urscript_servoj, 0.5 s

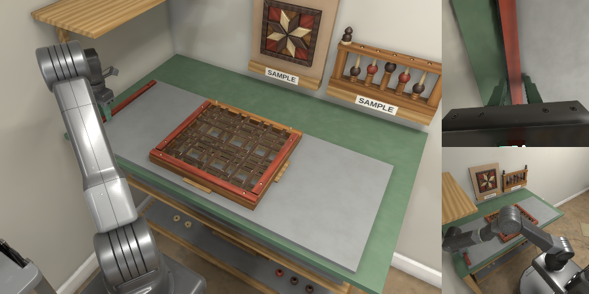R joints -57 58 52 0 70 58, 470 521 852, 0 0 -100, 0 -100 0, 32. Torso joints 395. Base. Camera -165 -384 1661, 61 39 -69, 53 -85 -1
servoj([-1.0019, 1.0057, 0.9137, 0.0000, 1.2181, 1.0056])
rq_move(181)
set_torso([0.395])
set_base([0.000, 0.000, 0.0000])

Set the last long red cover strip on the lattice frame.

servoj([-1.0021, 1.0079, 0.9166, 0.0002, 1.2146, 0.9970])
rq_move(255)
set_base([0.000, 0.000, 0.0001])
